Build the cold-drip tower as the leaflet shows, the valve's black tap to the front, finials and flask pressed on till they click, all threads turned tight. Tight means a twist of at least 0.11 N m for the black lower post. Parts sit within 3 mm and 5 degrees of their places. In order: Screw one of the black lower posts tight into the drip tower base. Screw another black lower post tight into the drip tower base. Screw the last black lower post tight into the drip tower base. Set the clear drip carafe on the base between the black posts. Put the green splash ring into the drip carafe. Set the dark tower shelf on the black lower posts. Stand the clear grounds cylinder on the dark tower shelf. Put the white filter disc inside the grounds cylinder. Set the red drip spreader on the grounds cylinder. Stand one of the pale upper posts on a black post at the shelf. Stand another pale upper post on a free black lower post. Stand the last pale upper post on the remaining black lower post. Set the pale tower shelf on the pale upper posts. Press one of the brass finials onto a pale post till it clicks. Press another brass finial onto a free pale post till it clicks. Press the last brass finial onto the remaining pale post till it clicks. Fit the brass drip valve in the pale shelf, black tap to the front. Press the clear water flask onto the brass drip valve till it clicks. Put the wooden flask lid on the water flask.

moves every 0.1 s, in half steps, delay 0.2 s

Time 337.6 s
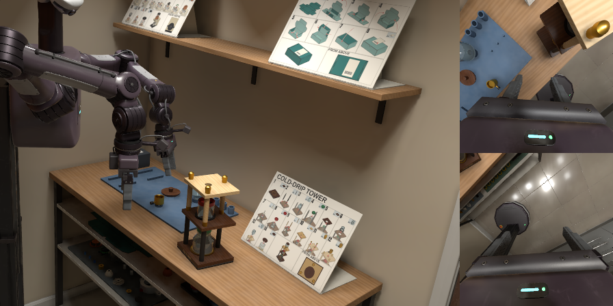C519 R448651561500600500522500403110e384557528 L461691707521598497486500401058e403602765

L461568579501496510500
L468568582501496510500
L472568584501494510500
L476568583501494508500
L480566583501494508500e492512501
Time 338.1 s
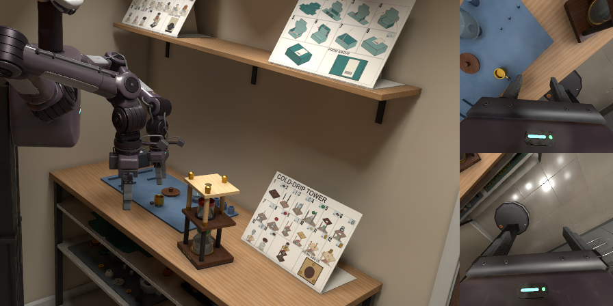C519 R448651561500600500522500403110e385556528 L453708727512599499490500400058e393606769

L484564585501494510500
L490562584501494508500
L491558576501496508500
L492548565501496508500
L494534547
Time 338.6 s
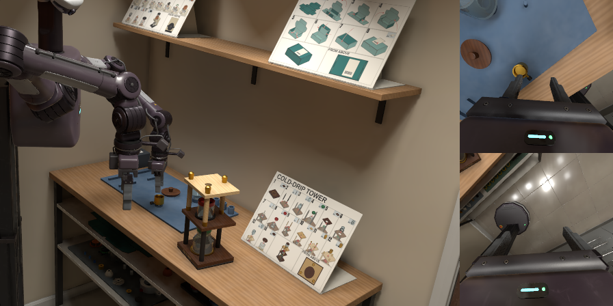C519 R448651561500600500522500403110e385557528 L449728752503600500496500400058e391612769

L494522531500498502500
L496510515
hold
hold
hold
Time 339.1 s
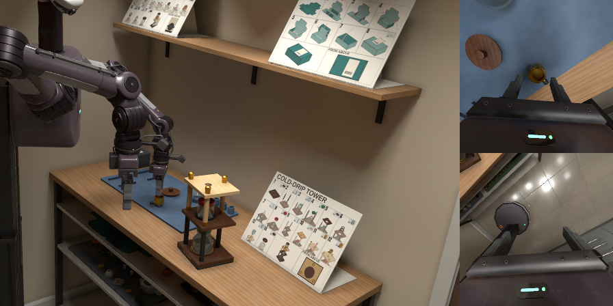C519 R448651561500600500522500403110e384557528 L448734759500600500498500400058e393614768

hold
hold
L500498498
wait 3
L498512498500498500500
L498526498
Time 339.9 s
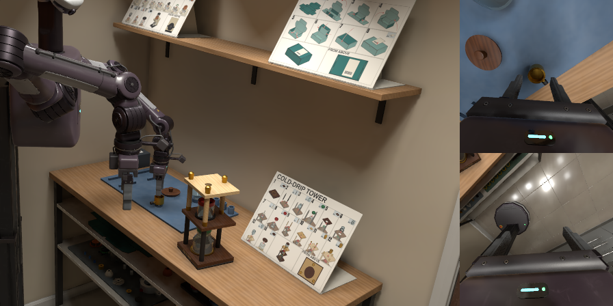C519 R448651561500600500522500403110e385557528 L448734759500600500498500400058e393614768

L498534498
L498534500e522516485
L498528500
L500518500
L498510500
